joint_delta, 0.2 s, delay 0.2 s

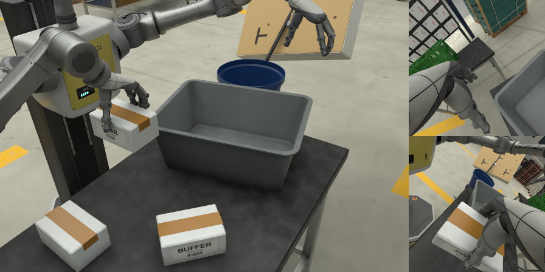R joints 62 67 -19 126 120 -87 -12, 476 -186 1009, 0 -1 -100, 0 100 -1, 97, tips 9 -10 133, 25 104 136, 6 104 135, -11 103 131. L joints 91 62 -58 84 76 -84 43, 766 297 1097, 0 0 -100, -100 -1 0, 104, tips 9 10 133, 25 -112 135, 7 -113 135, -11 -113 131. Torso joints 544. Camera 1107 -702 1474, -48 67 -56, 82 57 -3

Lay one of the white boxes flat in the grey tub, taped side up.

R578476429543369551747484t497516502i500491501m500496500r500496500 L500500500501500500500500
